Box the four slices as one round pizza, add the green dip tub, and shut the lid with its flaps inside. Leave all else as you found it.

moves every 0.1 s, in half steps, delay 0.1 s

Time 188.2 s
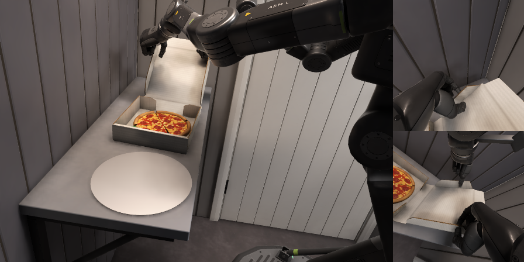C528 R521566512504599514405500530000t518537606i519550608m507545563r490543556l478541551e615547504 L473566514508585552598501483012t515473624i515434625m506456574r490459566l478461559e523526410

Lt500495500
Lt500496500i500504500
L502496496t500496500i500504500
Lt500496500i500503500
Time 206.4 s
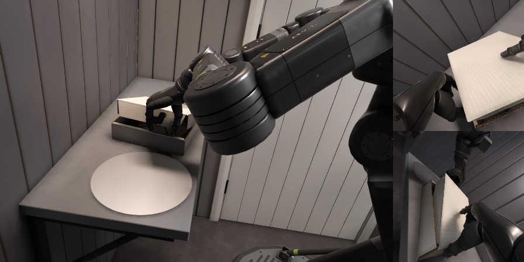C528 R504592467451586488440457432064t518494625i515603625m506544574r490540566l479539560e606526514 L491591422499600500597501477027t516483624i516424625m506457574r490460566l479461560e520535336

R501500492502500499500t505505501 L502500499532500491500i499499500
R498502489508500493500t503504501 L502500496536500490500
R495504488511502488500t502502500 L503500497536500490500t503501500i500499500
R494506490514502485500t502502500 L502500496536500490500t502501500
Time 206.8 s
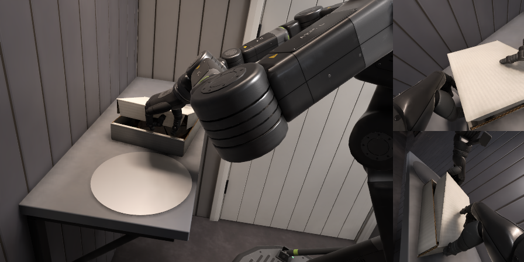C528 R504593466454588491439461431064t518494625i515603625m506544574r490540566l479539560e602521513 L491592422504597522597501477027t517482624i515424625m506457574r490460566l479461560e523532326

R495508491512502487500 L502498499527500492500
R498508494512502489500t501501500 Lt502502500
R499510498509502492500t500501500i502498501
R499510498508502491500t500500499i503497501
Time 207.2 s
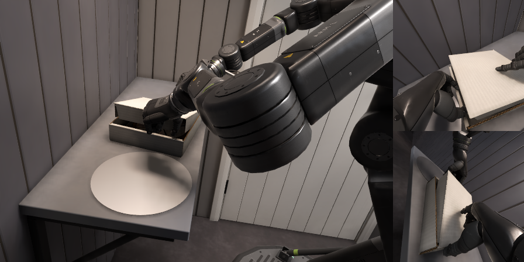C528 R504593465459591499436471429064t518495625i513605624m506544574r490540566l479539560e596514511 L491592422508593537597501477028t515483624i515423625m506457574r490460566l479461560e525531322

R499508498508502491500t500500499
R497506497509502492500t499500499i502497501
R499506496508502493500t499501500
R499506496508502493500
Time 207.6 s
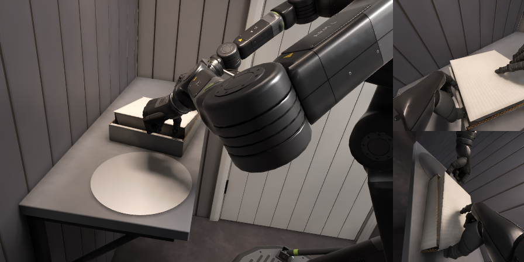C528 R503594465463593504435477428065t516493623i515603624m506544574r490540566l479539560e592509508 L491592422508593536597501477029t514484624i515423625m506457574r490460566l479461560e525531322

Ri502498501 L502492499t505500500
R502506499503500495500t500502501 L498488491
R502506499503498495500 L497484484t505499500
R502504499506498495500 L496486480
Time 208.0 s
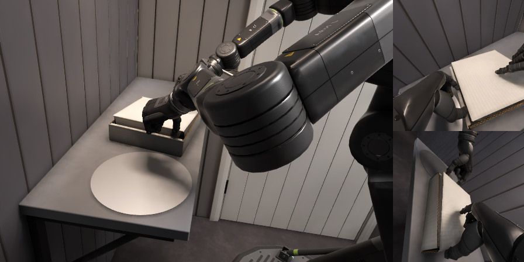C528 R503595465465594506434480428065t515493624i515603625m506544574r490540566l479539560e590507506 L491591420508593537597501477029t516484624i515423626m506457574r490460566l479461560e525529320

R502502499509496495500t501502500 L497490481t500499500
R504502499509496498500 Lt497500500
R504500499506498498500 L502496496
hold
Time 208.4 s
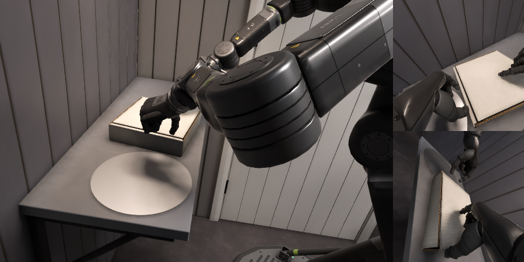C528 R503596465467594510435485425064t516494624i516603625m506544574r490540566l479539560e588504504 L490590417508593537597501477028t517483624i515423626m506457574r490460566l479461560e525527318

hold
R503500500i501498500
hold
Ri501497500
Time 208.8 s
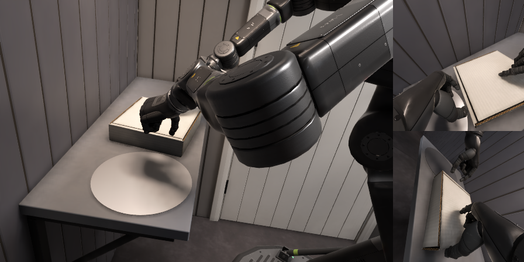C528 R503596465467594510435485425064t516494624i516603624m506544574r490540566l479539560e588504504 L490590417508593537597501477028t516483624i515423626m506457574r490460566l479461560e525526318

Ri501496501
Ri501494502 L501500502
Ri501492502
Ri501490503 L503498500
Ri500490502 Le497492500
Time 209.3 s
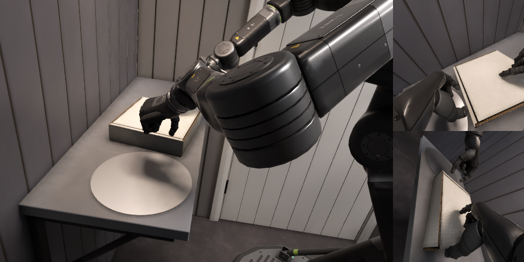C528 R503596465467594510435485425062t515494624i516600625m506544574r490540566l479539560e588504504 L490590417508593537597501477028t516483624i515423626m506457574r490460566l479461560e525527318

Ri500490502
Ri500491502
Ri501492502
hold
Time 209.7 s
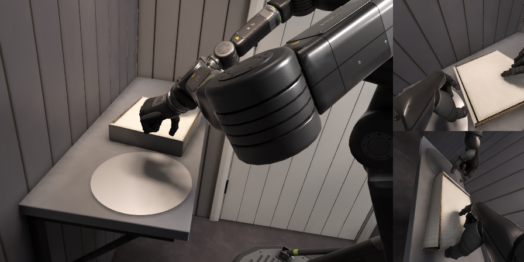C528 R503596465467594510435485425060t515494624i515596626m506544574r490540566l479539560e588504504 L490590417508593537597501477028t516483624i515423626m506457574r490460566l479461560e525526318

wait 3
Ri501494501
Ri501495501
hold
hold
Ri500496501
hold
hold
Ri501497500
Rt501501500i501498500
hold
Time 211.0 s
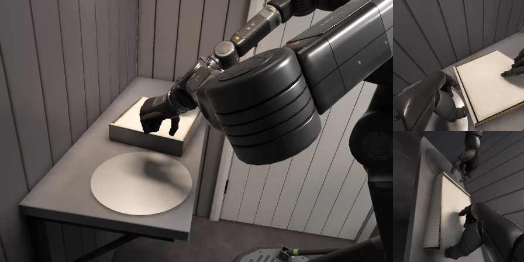C528 R503596465467594510435485425060t515494624i515596626m506544574r490540566l479539560e588504504 L490590417508593537597501477028t516483624i515423626m506457574r490460566l479461560e525526318

Ri501498500
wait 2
Ri501496501
hold
Ri501495501
Ri501494501
hold
Ri500493502
Ri500493502
hold
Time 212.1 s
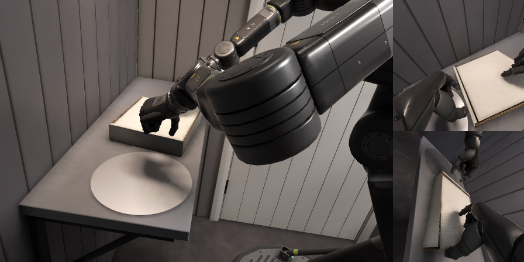C528 R503596465467594510435485425060t516494623i515596626m506544574r490540566l479539560e588504504 L490590417508593537597501477028t516483624i515423626m506457574r490460566l479461560e525526318

Ri501493501
Ri501494501
Ri501495500
hold
Ri501496501
hold
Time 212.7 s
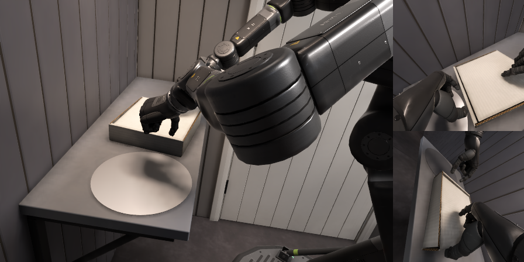C528 R503596465467594510435485425060t516494623i515596626m506544574r490540566l479539560e588504504 L490590417508593537597501477028t516483624i515423626m506457574r490460566l479461560e525526318

Ri501495501
R503494503 L502490496498500501500t500505500i500495500
R509478508 L501474480494500502500t500507500i500493500
R516460512 L502458466493500504500
